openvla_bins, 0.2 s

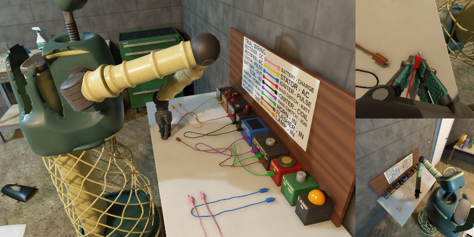R -67 91 1487, 9 85 51, -86 -19 47, 13. Base. Camera 850, -9 -86 -51

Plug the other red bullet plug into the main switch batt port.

127 121 124 128 128 128 0 128 128 128
